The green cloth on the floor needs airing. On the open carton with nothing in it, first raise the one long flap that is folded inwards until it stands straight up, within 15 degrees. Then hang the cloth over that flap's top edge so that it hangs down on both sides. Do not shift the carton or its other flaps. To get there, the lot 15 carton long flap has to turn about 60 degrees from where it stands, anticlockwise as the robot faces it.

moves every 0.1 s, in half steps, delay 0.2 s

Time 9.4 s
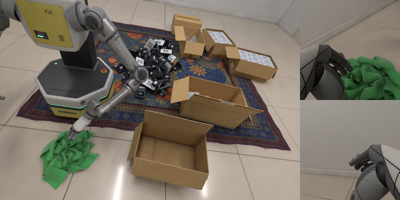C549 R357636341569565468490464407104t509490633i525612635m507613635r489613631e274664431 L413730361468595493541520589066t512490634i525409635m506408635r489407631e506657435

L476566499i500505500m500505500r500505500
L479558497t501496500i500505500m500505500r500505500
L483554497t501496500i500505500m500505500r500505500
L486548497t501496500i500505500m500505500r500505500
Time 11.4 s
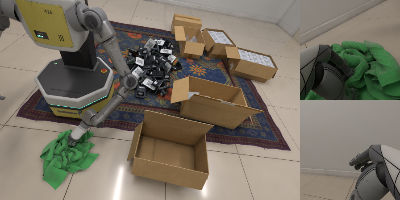C549 R357636341569565468490464407104t509490633i525612635m507613635r489613631e274664431 L404755360468595493541520589009t516464634i525438635m506440636r489439632e490668429

Lt501496500i500505500m500506499r500506500
Lt501495500i500506499m500505499r500505500
Lt501494500i500507499m500504500
Lt501496499i500505499m500501499
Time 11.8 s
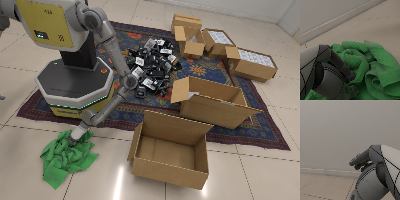C549 R357636341569565468490464407104t509490633i525612635m507613635r489613631e274664431 L404755360468595493541520589000t517461635i525443636m506446636r489446632e490668429

Lt502484495i498509497m500506497
Lt504471488i495516493m499510494
Lt505462482i494520490m499513493
Lt505462482
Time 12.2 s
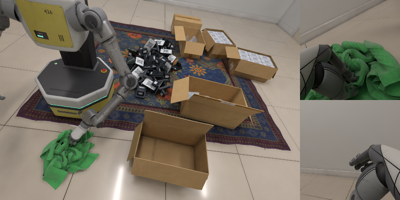C549 R357636341569565468490464407104t509490633i525612635m507613635r489613631e274664431 L404755360468595493541520589000t517461635i526446636m507446636r489448632e490668429

Lt505463482i497521490
L499488498t505463482i495521490
L499466496t505464482
L501442494t505464482
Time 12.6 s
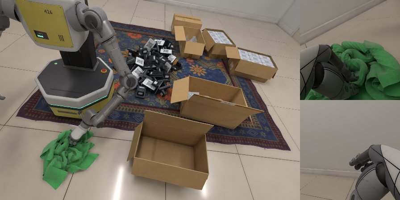C549 R357636341569565468490464407104t509490633i525612635m507613635r489613631e274664431 L404755360468595493541520589000t517459635i525445636m506446636r489448632e490668429

L503424491t505464482
L507412486498498501500t505464483
L511402481497494502500t505464483
L517394474497492502500t505464483
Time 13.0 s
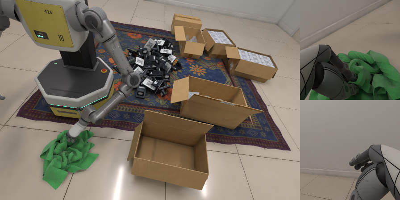C549 R357636341569565468490464407104t509490633i525612635m507613635r489613631e274664431 L404741358468595493540521589000t517459635i526445636m506446636r489448632e494666431

L523388470497492502500t505464482
L525386466497490502500t505464482
L527386465495490503500t505464483e527478494
L528384467495490503500t505464483e524478489
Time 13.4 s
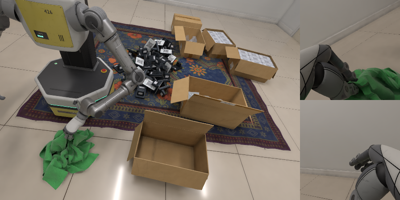C549 R357636341569565468490464407104t509490633i525612635m507613635r489613631e274664431 L409717352468594488535523591000t517459635i526446636m506446636r489449632e501661433

L528384467494490502500t505464483
L528384467494490502500t505464482
L528384469494490502500t505464482
L530384470491490501500t505464483e520468472
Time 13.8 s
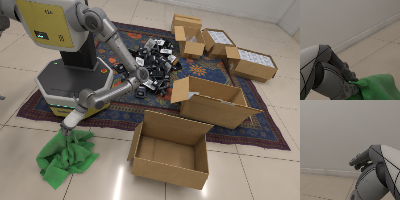C549 R357636341569565468490464407104t509490633i525612635m507613635r489613631e274664431 L415692344467593482527527592000t517459635i526446636m506446636r489449632e507656431

L530384473491490501500t505464483e517468472
L531382474491490501500t505464483
L531384474491490501500t505464482
L531384474491490501500t505464482
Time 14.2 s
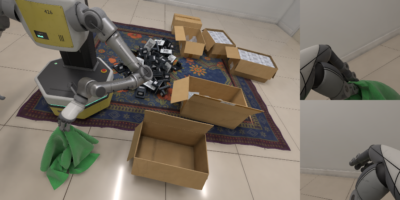C549 R357636341569565468490464407104t509490633i525612635m507613635r489613631e274664431 L421666338468591475520533592000t517459635i526446636m506446636r489449632e512649425

L532384476488490501500t505464483e518454462
L535384477487490499500t505464483e514454464
L535382477488490501500t505464483e515448461
L533384478488490501500t505464482e514442459
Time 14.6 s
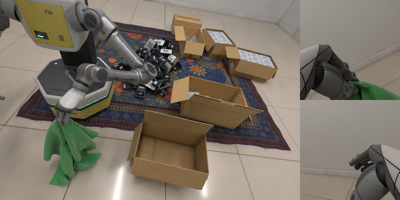C549 R357636341569565468490464407104t509490633i525612635m507613635r489613631e274664431 L429641332469589465512540591000t517459635i526446636m506446636r489449632e516639417

L533384478488490501500t505464482e514440459
L533384478487492499500t505464483e511438462
L533384478487492499500t505464483e506436462
L533384478488490501500t505464483e504436463
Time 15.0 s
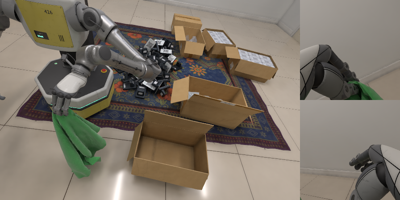C549 R357636341569565468490464407104t509490633i525612635m507613635r489613631e274664431 L437615327472585456506548588000t517459635i526446636m506446636r489449632e520627410

L533384478488490501500t505464483e503434464
L532388479488490501500t505464483e502436467
L530392480490490499500t505464483e501442468
L525410483490492499500t505464483
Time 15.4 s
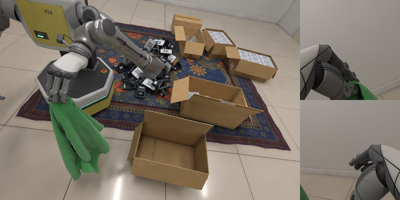C549 R357636341569565468490464407104t509490633i525612635m507613635r489613631e274664431 L444590321475581447500555584000t517459635i526446636m506446636r489449632e522613402

L518434488493494500500t505464483
L511462495496496501500t505464483
L504484499t505464483
Lt505464482
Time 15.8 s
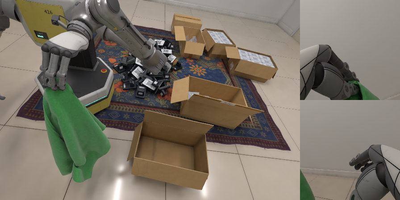C549 R357636341569565468490464407104t509490633i525612635m507613635r489613631e274664431 L449572318478578442496559581000t517459635i526446636m506446636r489449632e522602397

Lt505464482
Lt505464483
Lt505464483
Lt505464483
